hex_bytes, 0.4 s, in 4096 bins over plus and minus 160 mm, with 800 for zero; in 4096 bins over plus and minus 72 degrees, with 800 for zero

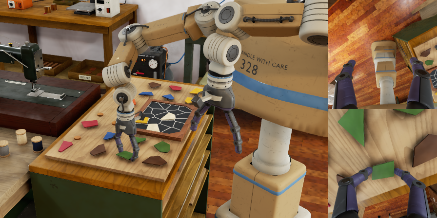R -121 821 1261, -1 100 0, 68 1 -74, 50, tips 0 -32 146, 0 35 146. L 140 549 927, 0 100 0, -69 0 72, 126, tips 0 75 146, 0 -74 147. Base. Camera 853, 1 45 89, 100 -1 0

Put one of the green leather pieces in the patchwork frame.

80F80677B7FF8017F99F6800800800800800800800800800800800800000800800800800800800800800800
